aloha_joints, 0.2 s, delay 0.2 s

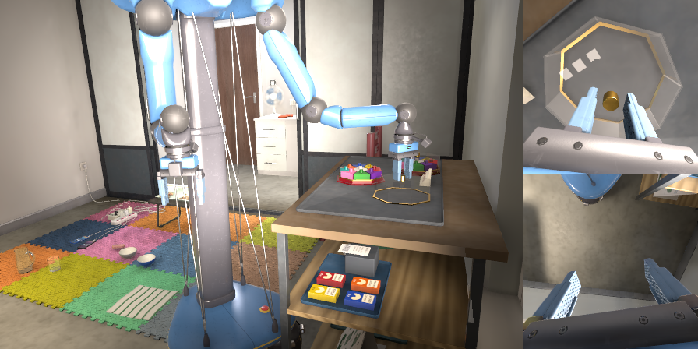R joints 11 -9 120 0 -109 26, 405 -272 953, 0 0 -100, 60 80 0, 94. L joints 38 21 74 1 -93 135, 499 515 901, 0 0 -100, -12 -99 0, 40. Torso joints 807. Base. Camera 1386 -583 1268, -84 49 -25, 51 86 -5
[0.662, 0.370, 1.288, 0.016, -1.632, 2.356, 0.43, 0.194, -0.153, 2.086, 0.007, -1.900, 0.450, 1.00, 0.807, 0.000, 0.000, 0.000]

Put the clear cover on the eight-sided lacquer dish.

[0.661, 0.368, 1.282, 0.015, -1.625, 2.357, 0.00, 0.193, -0.153, 2.086, 0.007, -1.900, 0.450, 1.00, 0.807, 0.000, 0.000, 0.000]
